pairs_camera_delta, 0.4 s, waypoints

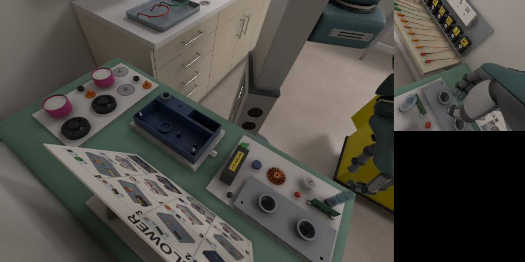R 340 95 402, -6 57 82, -24 79 -57, 19, tips 15 30 124, 24 63 126, 6 64 126. Base. Camera 563, 6 -58 -81

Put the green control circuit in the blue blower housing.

position x=-5 y=+36 z=+52 grip=+1 thumb thumb_x=+0 thumb_y=+0 thumb_z=+0 index index_x=+0 index_y=+0 index_z=+0 middle middle_x=+0 middle_y=+0 middle_z=+0
